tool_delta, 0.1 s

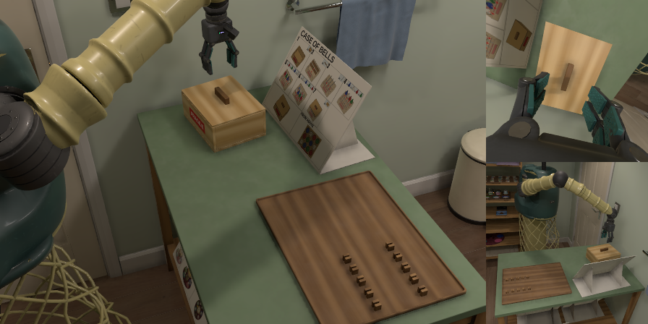R -107 893 1614, 0 100 0, -89 0 -46, 71. Base. Camera 1125, -2 62 78, 100 4 0

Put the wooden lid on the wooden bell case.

done
